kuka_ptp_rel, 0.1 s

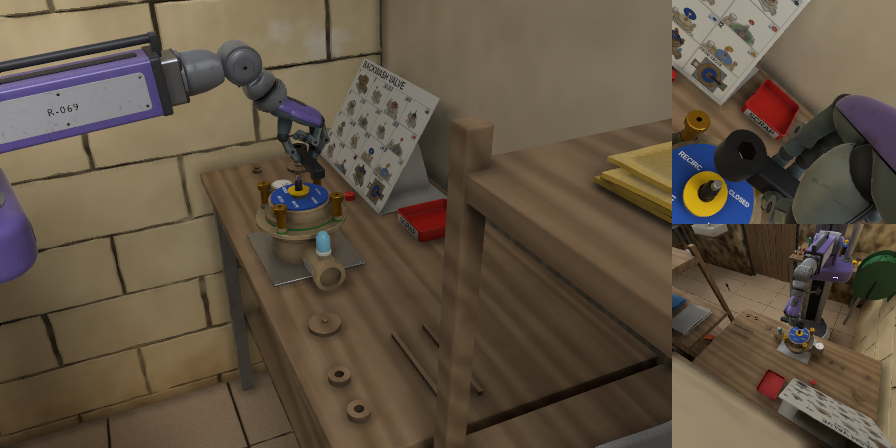R joints 11 94 11 1 -57 -1, 645 -93 234, 0 1 -100, 99 -17 0, 16, tips 15 34 121, 23 65 122, 5 65 122, -8 28 65, -17 31 56. Torso joints 702. Base. Camera 93 -1048 694, 48 73 -49, 83 -56 -4

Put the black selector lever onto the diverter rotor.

GRIP(1.8)
